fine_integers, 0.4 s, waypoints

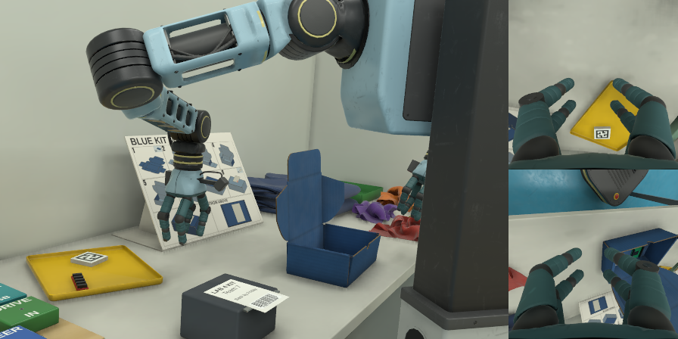R 429 -222 123, -3 44 -90, -66 67 34, 30, tips 19 -23 131, 19 23 131, -19 23 131, -19 -23 131. L 346 362 100, 1 1 -100, -77 64 0, 52, tips 19 34 131, 19 -34 131, -19 -35 131, -19 35 131. Base. Camera -676 522 392, 95 -28 -15, -27 -96 6
42852,-22183,12317,-10393,27509,6452,2999,1865,-2319,13094,1857,2301,13074,-1857,2303,13082,-1857,-2267,13122,34613,36171,9995,-13246,28372,151,5213,1890,3434,13089,1857,-3398,13088,-1857,-3455,13100,-1857,3458,13124,0,0,0

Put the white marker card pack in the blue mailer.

42847,-22179,12316,-10395,27506,6462,3091,1865,-2335,13098,1857,2330,13081,-1857,2335,13089,-1857,-2300,13130,42997,50041,9226,-13669,28251,123,5248,1889,3450,13123,1857,-3429,13131,-1857,-3485,13110,-1857,3487,13134,-6,18,0
